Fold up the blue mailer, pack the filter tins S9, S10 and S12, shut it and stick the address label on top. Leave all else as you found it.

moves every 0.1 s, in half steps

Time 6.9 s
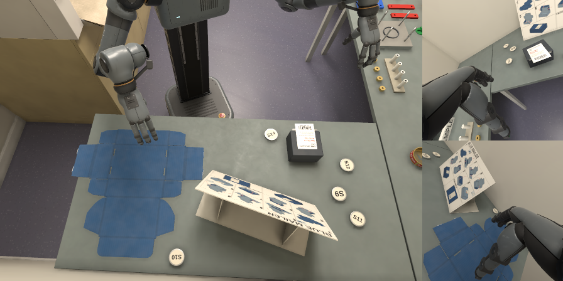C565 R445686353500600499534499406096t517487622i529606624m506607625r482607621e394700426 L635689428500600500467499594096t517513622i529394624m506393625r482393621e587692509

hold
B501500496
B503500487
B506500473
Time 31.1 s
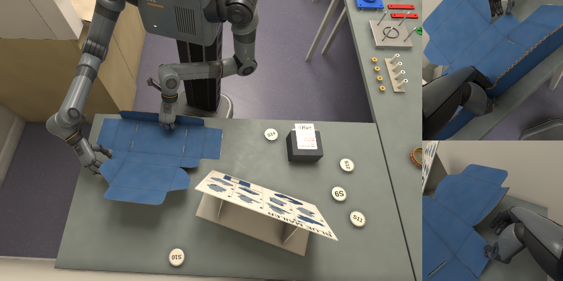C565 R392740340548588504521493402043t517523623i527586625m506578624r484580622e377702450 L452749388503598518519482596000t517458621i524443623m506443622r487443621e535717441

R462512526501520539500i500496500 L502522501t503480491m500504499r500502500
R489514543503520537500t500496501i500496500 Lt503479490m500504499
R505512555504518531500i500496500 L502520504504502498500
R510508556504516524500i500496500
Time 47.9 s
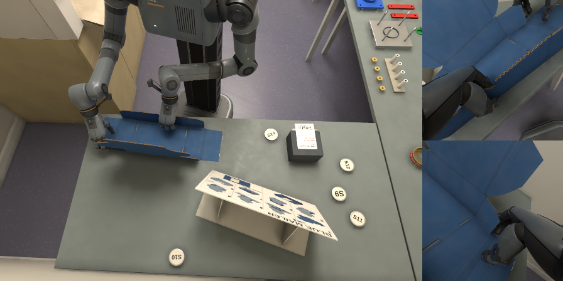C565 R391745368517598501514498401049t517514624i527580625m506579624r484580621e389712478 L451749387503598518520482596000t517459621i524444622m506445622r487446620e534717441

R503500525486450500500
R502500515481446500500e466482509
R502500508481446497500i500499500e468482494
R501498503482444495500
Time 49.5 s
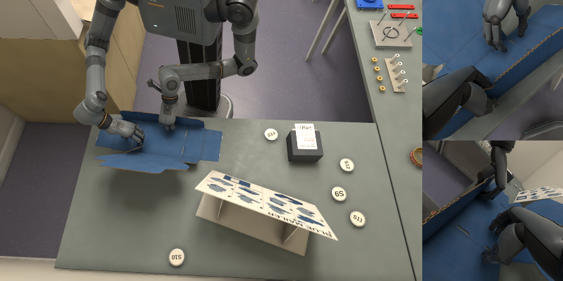C565 R415746366505599490599494486048t517514624i526579625m506579624r485579621e377704458 L451749387503598518520482596000t517459621i524444622m506444622r487446620e534717441

R499486497500500496500
R480456532501500479500
R473436549503504481500r500501500
R478430550505510492500
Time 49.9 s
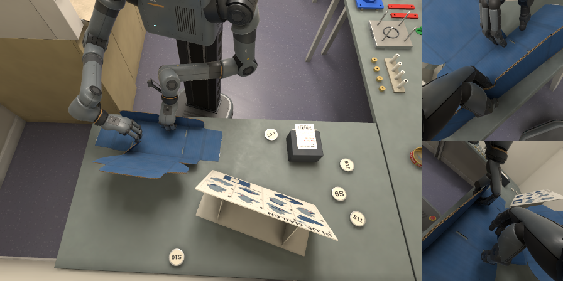C565 R413738371513599490598486485048t517514624i526579625m506579624r485579621e375703463 L451749387503598518520482596000t517459621i524445622m506445622r487446620e534717441

R483436553507524500500
R484446556511538502500
R486468555513548501500
R490490550512552500500
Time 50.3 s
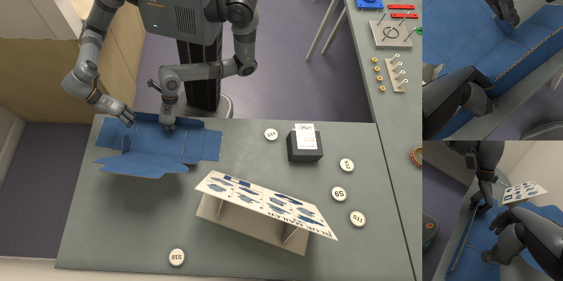C565 R410726383510599494590489459048t517514624i526579625m506579624r484580621e373702479 L451749387503598518520482596000t517459621i524445622m506445622r487446620e534717441

R492502542513552499500e531506581
R494510536511550498500e539508570
R497538524507532500500
R498564511503510499500
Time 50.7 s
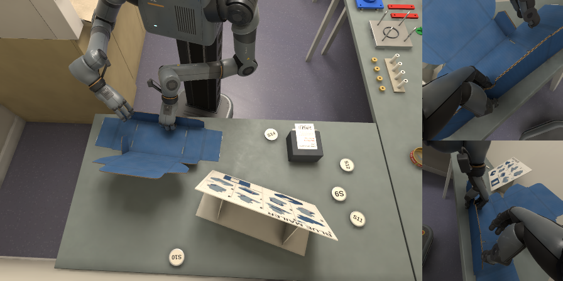C565 R408730392510600498571491430048t517514624i526579625m506579624r484580621e380703494 L451749387503598518520482596000t517459621i524444622m506444622r487446620e534717441

R498564499500484500500
R500548493500464500500
R501526487500452500500
R506508483500444500500
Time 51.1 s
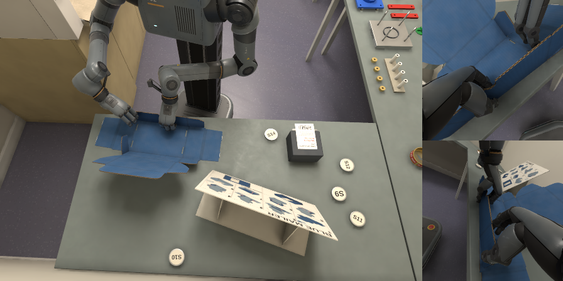C565 R409740391510600500585492448049t517514624i526579625m506579624r484580621e376702489 L451749387503598518520482596000t517459621i524444622m506445622r487446620e534717441

R514500478499442497500
R523500474500444496500e486500418
R537498479500458493500
R551496480500476486500t500501500i500498500m500498500r500498500
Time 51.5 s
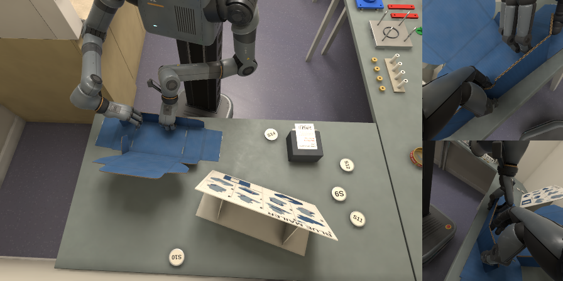C565 R414740387512599504598489484050t517513624i526579625m506579624r484580621e372702472 L451749387503598518520482596000t517459621i524445622m506445622r487446620e534716441

R550494482501490472500t500507499i500497500r501494500
R544494483506500461500t501515498i499493499m500497499
R535498489508504453500t502524496i499489498m500495499
R531502496510504450500t501523496i499490498m500495499
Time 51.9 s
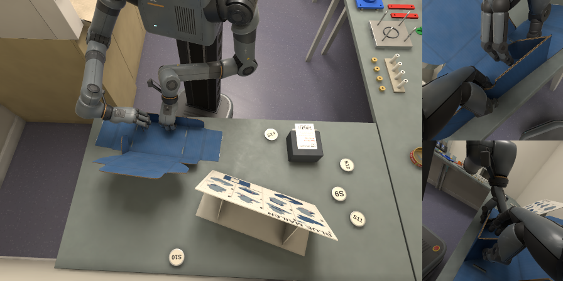C565 R424739384538592508592464487034t517523622i526572624m506576624r485574621e378706467 L451749387503598518520482596000t517459621i524445622m506445622r487446620e534716441

R528506508509504452500t501517496i499492499
R522502518503504457500t501512497i500494499m500495500r500499500
R491484506486510477500t501499501i500502501m500501501r500503500
R457464489473516497500t499478504i502516502m500511501r499511500
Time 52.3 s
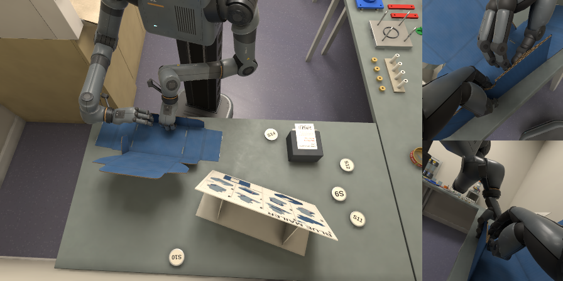C565 R428737385563577505577438484011t518540619i525564623m506571624r485574621e383709471 L451749387503598518520482596000t517459621i524445622m506445622r487446620e534716441

R433456490480510506500t499469504i502525502m500517501r499514500
R419460501493500507500t499469502i502520500m500515500r499513500
R410470507499496509500i501511500m500509500
R408482510502496508500t500491500
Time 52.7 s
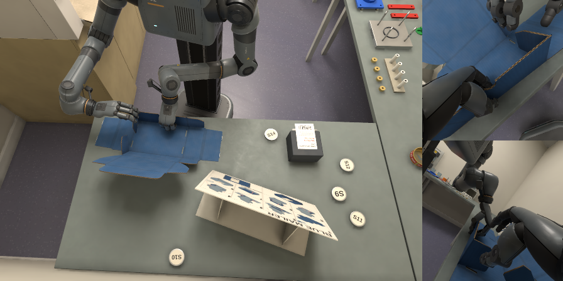C565 R411728385559581496580441487066t517506623i527589624m506589624r484589621e377705473 L451749387503598518520482596000t517459621i524445622m506445622r487446620e534716441

R409494513502498508500t500498500
R410502514502500508500
R414510516500500507500
R417518516497500508500
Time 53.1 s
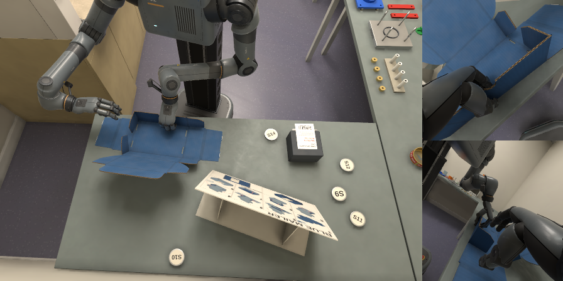C565 R391728389554584496583446488070t517504623i527590625m506590624r484590621e370700473 L451749387503598518520482596000t517459621i524445622m506445622r487446620e534716441

R417526516497502508500
R424530516497504508500e470472507
R453520511e473474509
hold
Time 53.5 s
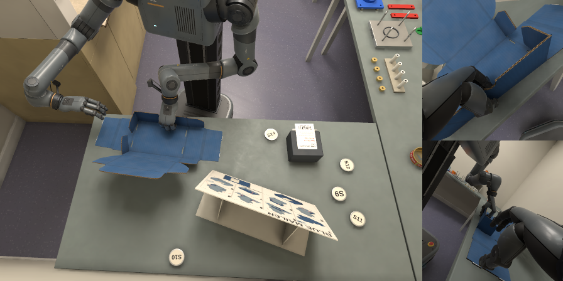C565 R376733392550586493585450487070t517504623i527590625m506590624r484590621e365696474 L451749387503598518520482596000t517459621i524445622m506445622r487446620e534717441

hold
hold
R501526498 L501492498
R504548498 L500468496e492502483
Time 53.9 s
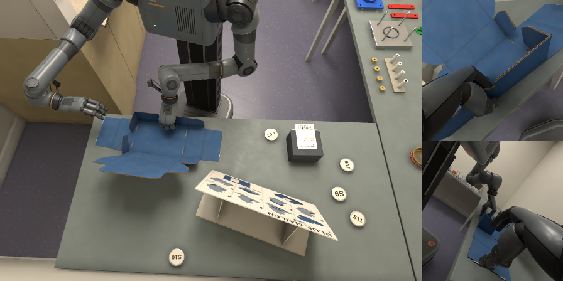C565 R376736392550587493586450487070t517504623i527590625m506590624r484590621e365696474 L452749387504598519520481596000t517459621i524444622m506444623r487446620e534717441

R518546495 L498446489e491500466
R532532494 L499444490t503480491i499510496m500505498e486500470
R538516496499500502500 L502464494
R538504496
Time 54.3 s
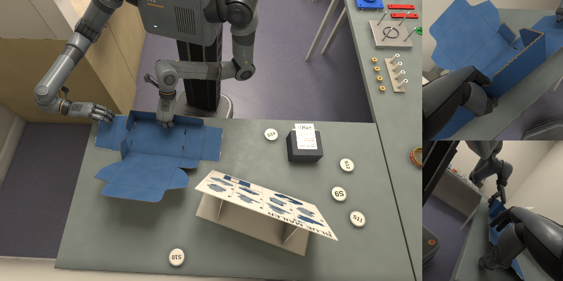C565 R382743391550587493586450487070t517504623i527590625m506590624r484590621e368699473 L451738385504598519520481596000t517458621i524443622m506444623r487445620e532717436

R536500495
R534500495 L499506502
R521496497 L501530506497500501500i499512496m500506498
R508492498 L501552510493500500500
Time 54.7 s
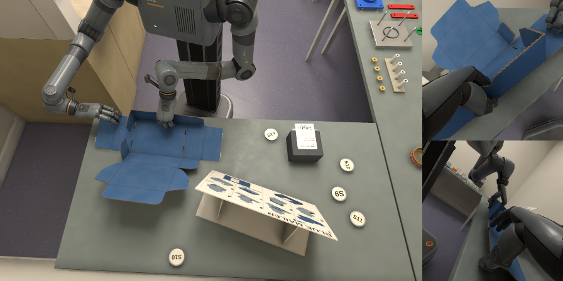C565 R388743390549587493586450487072t516502623i527590625m506590624r484590621e370700475 L452741386504598518520482596000t517458621i524443623m506444623r487445620e533717436

R503490499 L501558510487500501500
R501486498499500497500t500503501i500499500m500499500r500498500 L500552507485500505500
R505468492500500493500t500506501i500498500r501494500 L501534503491500504500
R511450483499500487500t500511500i500496500m500497500 Lt503479490i499509496m500504498
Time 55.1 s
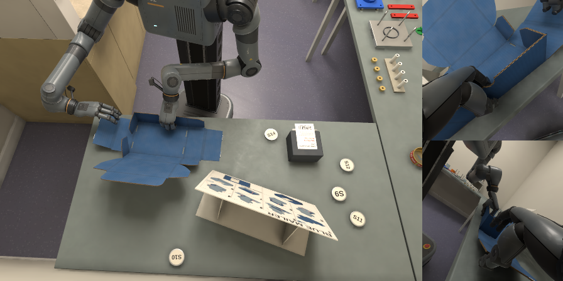C565 R389738389551585493585448487069t517504624i527589625m506589624r484588621e370700474 L452749387501600508520492598000t517459621i524445623m506445623r487447620e538716439

R515442476496500483500t501519499i499491500m500495500 L501518503
R520438475497500479500t501519499i499491500m500495500
R530436474498500477500t501518498i499491500m500495500 L500518500515500495500
R540438474498500477500t499494500i500499500m500498500r500497500 L499518497529500492500
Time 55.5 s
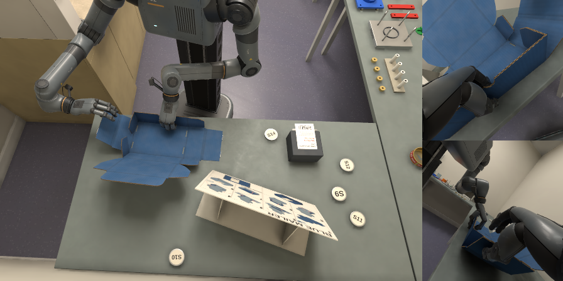C565 R395724385563577491576436489042t518523623i526579625m506584625r484585621e370701471 L452749387502599511519489597000t517459621i524445622m506445623r487447620e537716439

R553446469497500479500t499489501i500502500m500497500 L500520496534500491500e467506481
R565456468497500482500t498489501i500501500m500496500r500495500 L501520498534502491500e476502471
R578470471499500487500t499495500 L502520501523502493500e488500478
R583484474500500493500
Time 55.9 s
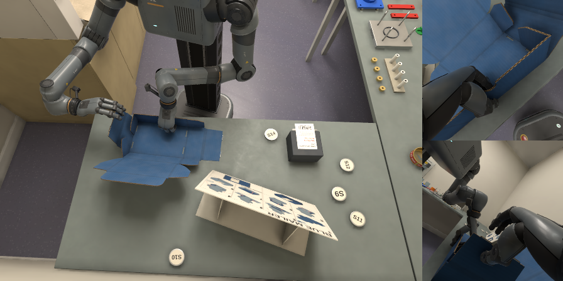C565 R409714378573568490567427490052t517511624i527580625m506580625r484580621e375704468 L451749386506595530519469593000t517460622i524446621m506446622r487447620e532717434

R578500478t499500500e520514491
R568512482t499502500e517512492
R556524486500502504500t499503500
R540528490500502507500t500504500 L503518507
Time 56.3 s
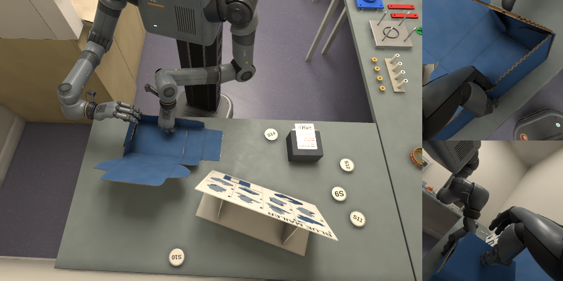C565 R424716375572568490568427490053t516510624i526579625m506579625r485579621e379706466 L451749386506595530519469593000t517460622i524446621m506446622r487447620e532717434

R490508496499500502500t500505500 L503512507
R442486506499500497500t500505500 L504508509
R424484530t500503499 L509502527
R428492554 L516498550
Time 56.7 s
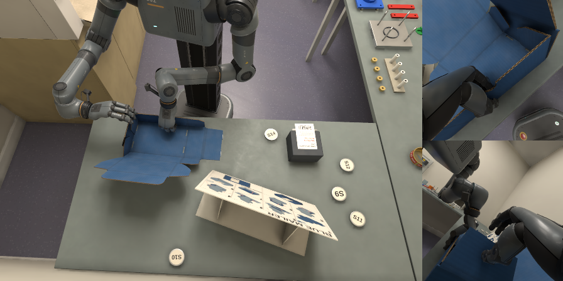C565 R416715377572569490568427489048t517515624i526579625m506579625r485579621e376705468 L452749388506595531519468593000t517460621i524445622m506445623r487447620e532717435

R431498565 L520498558
R432500563 L519498552
R431504553501498503500t500499501 L514500545500500500500
R430504539501496506500 L511502538
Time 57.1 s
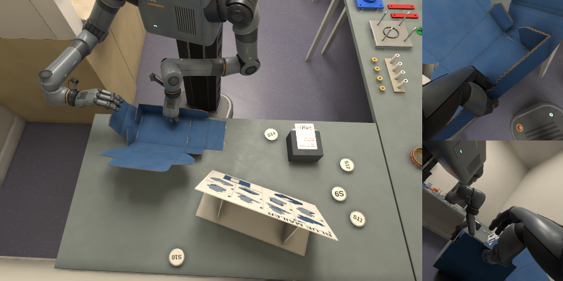C565 R401715390571569489568428490047t517516623i526579625m506579625r485579621e373702478 L456748400506595531519469593000t517460621i524445622m506445623r487447620e538716442

R436502511506492506500 L511502535500500500500
R446500485510488506500 L510502530498500499500
R456498461515486507500e462466429 L508502521498500499500
R463496450515486507500e455452422 L505502518497500501500
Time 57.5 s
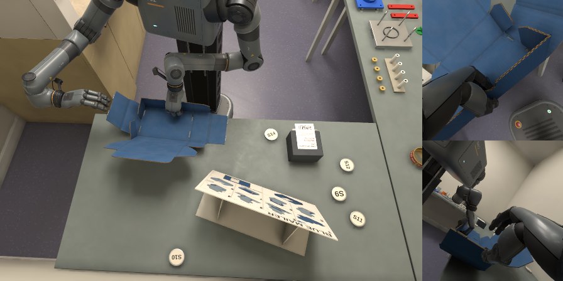C565 R388715389569573500572432491048t517515624i526579625m506579625r485579621e366697470 L458749406506595529519470594000t517460621i524445622m506445623r487447620e542715446

R469490452505486508500e461450428 L504506517490500501500
R477484457496484510500e471456437 L504508517481500500500
R488484466489484510500e480462449 L505514515471500501500
R495488471483486508500e486468463 L504518512467500500500
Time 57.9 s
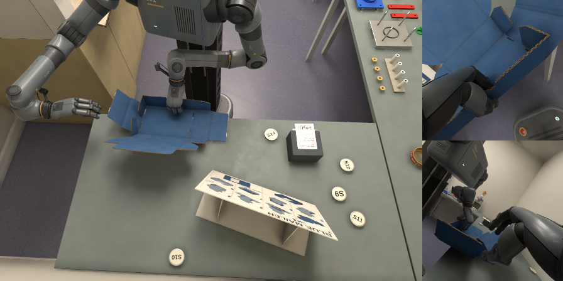C565 R383712379564577507577436500048t517515624i526579625m506579625r485579621e359687456 L458750408505599515519484597000t517460621i524445622m506445623r487447620e547713448

R499494464483488508500e496476457 L502518511468502501500
R500500455487488509500e501474446 L501516510473502502500
R503502447492488509500e503470436 L501516506478500501500
R505502444495490508500e512474432 L501514503481500500500
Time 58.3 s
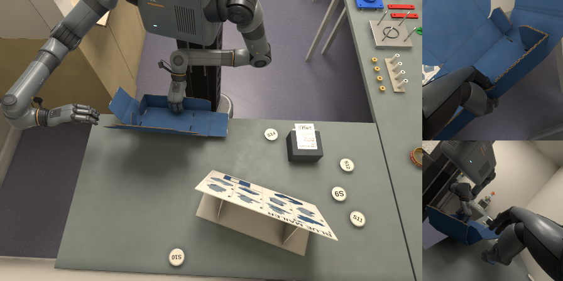C565 R383712370558581505580441514048t517515624i526579625m506579625r485579621e359681444 L458753410504600493519506598000t517459621i524444622m506445623r487447620e551711448

R517500447495492508500e514476440 L502512501484500499500t503479491i499510496m500506497
R534494458493492507500e509478460 L502512501486500500500
R556486483492496505500e498496499 L502510501487500501500
R573480508489500502500e489514536 L502508501490500501500
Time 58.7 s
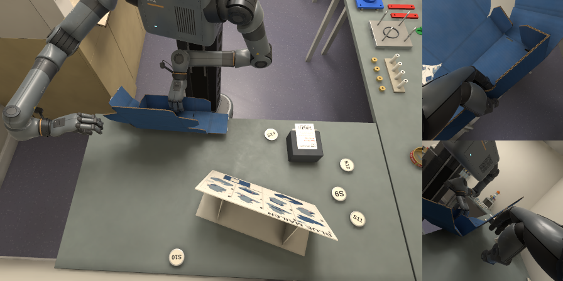C565 R390711361554584504582446521048t517515624i526579625m506579625r485579621e361677436 L458754410503598481519518597000t517460622i524444622m506445623r487447620e552711447

R567480533487506499500 L501506498494500498500
R548480544488508497500
R525488532492506497500
R509496513 L501502498
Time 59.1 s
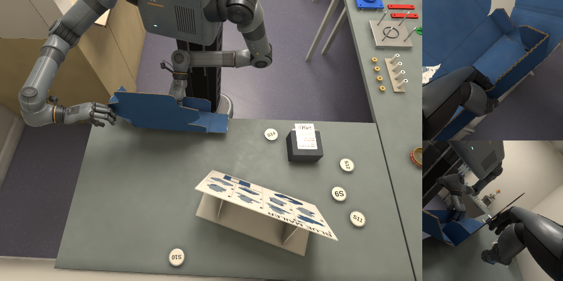C565 R401707368554584495582448522048t517515624i526579625m506579625r485579621e357681448 L459755410504598478519521596000t517459622i524444622m506445623r487447620e552711447

hold
hold
hold
hold
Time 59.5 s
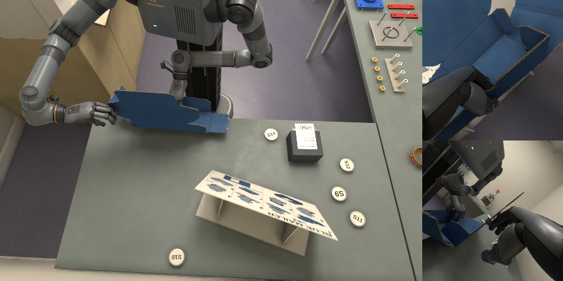C565 R401707368555583495582447522048t517515624i526579625m506579625r485579621e357681449 L459755410504598478519521596000t517459622i524444622m506445623r487447620e552711447

R500500500
R500498500
hold
hold
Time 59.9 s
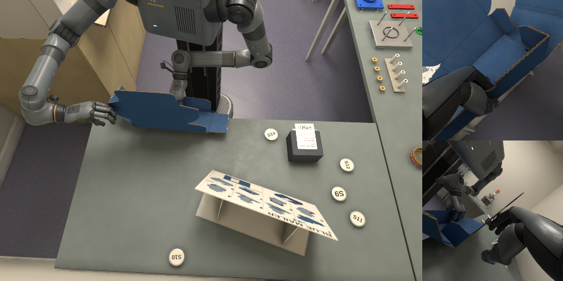C565 R401707368555583495582447522048t517515624i526579625m506579625r485579621e357681449 L459755410504598478519521596000t517459622i524444622m506445623r487447620e552711447

hold
Re507512500
Re522532499
Re535546496
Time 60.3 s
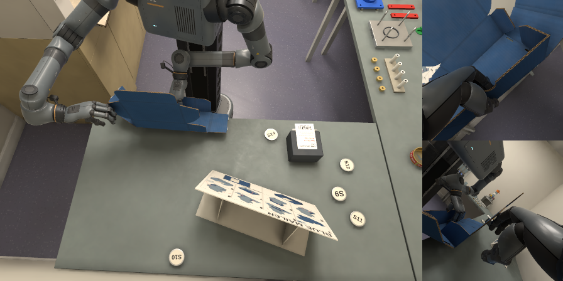C565 R401707369555583495582447522048t517515624i526579625m506579625r485579621e359684449 L459755410504598478519521596000t517459622i524444622m506445623r487447620e552711447

R502502501e542550493
Re547548489
Re549544486
Re539532487
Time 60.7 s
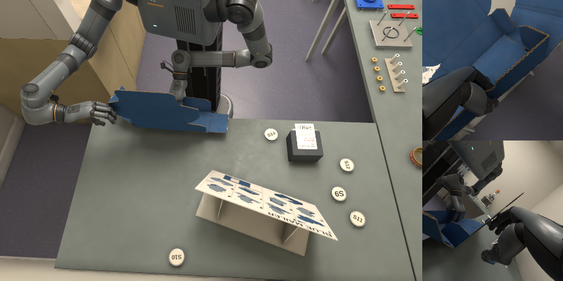C565 R401707369555583495582447522048t517515624i526579625m506579625r485579621e369694447 L459755410504598478519521596000t517460622i524444622m506445623r487447620e552711447

hold
hold
R501500506498500499500
R505496534486508496500e487512558
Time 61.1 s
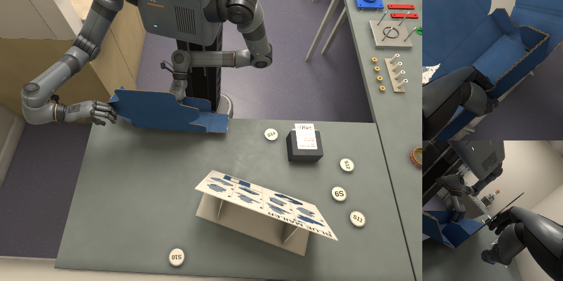C565 R401707370555583493582447522048t517515624i526579625m506579625r485579621e372697447 L459755410504598478519520596000t517460622i524444622m506445623r487447620e552711447

R510494566474516493500e486522612
R513496584470520491500
R513500584470520491500
R512508571474516493500
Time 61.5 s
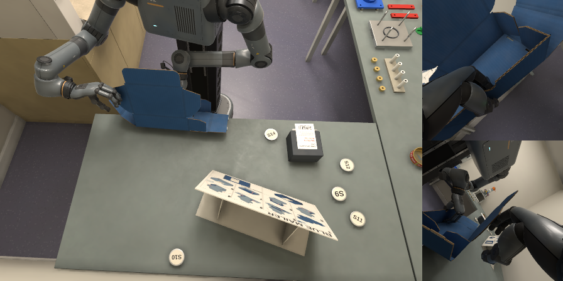C565 R404706386557575467582447522048t517515624i526579625m506579625r485579621e373702473 L459755410504598478519520596000t517459622i524444622m506445623r487447620e552711447

R510516559480512494500
R508520550486510496500
R500518540490506496500
R475508517
